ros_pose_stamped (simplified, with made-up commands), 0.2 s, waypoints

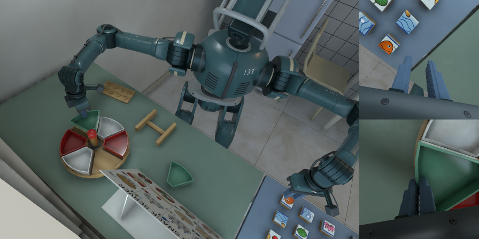R 334 -544 108, 0 0 -100, 71 70 0, 4. L 500 277 181, 1 -1 -100, 11 -99 1, 24. Base. Camera 826 -151 870, -61 0 -79, -19 97 14
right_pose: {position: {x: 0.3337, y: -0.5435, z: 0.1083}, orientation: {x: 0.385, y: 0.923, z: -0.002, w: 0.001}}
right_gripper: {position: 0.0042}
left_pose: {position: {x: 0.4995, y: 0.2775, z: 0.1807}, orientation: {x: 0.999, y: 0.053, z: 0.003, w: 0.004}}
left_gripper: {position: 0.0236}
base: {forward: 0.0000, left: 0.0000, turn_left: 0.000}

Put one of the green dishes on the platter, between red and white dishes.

right_pose: {position: {x: 0.3397, y: -0.5480, z: 0.0879}, orientation: {x: 0.381, y: 0.925, z: -0.002, w: 0.002}}
right_gripper: {position: 0.0002}
left_pose: {position: {x: 0.4997, y: 0.2774, z: 0.1805}, orientation: {x: 0.999, y: 0.053, z: 0.003, w: 0.004}}
